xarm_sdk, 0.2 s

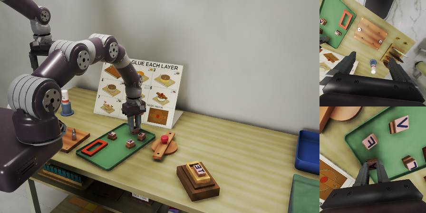R 564 -245 33, -1 0 -100, -82 57 1, 25. L 443 74 297, 0 0 -100, -20 98 0, 94. Base. Camera -508 -716 715, 85 28 -44, 32 -95 1
right.set_servo_cartesian([563.6, -245.3, 32.6, 179.5, -0.3, -124.8])
right.set_gripper_position(222)
left.set_servo_cartesian([443.2, 74.4, 297.1, -180.0, -0.1, -168.5])
left.set_gripper_position(850)
base.move(0.0, 0.0, 0.0)

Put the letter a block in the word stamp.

right.set_servo_cartesian([563.3, -245.3, 32.4, 179.6, -0.3, -124.8])
right.set_gripper_position(1)
left.set_servo_cartesian([443.4, 74.4, 296.9, -180.0, -0.2, -168.5])
base.move(-0.2, 0.1, 0.0)
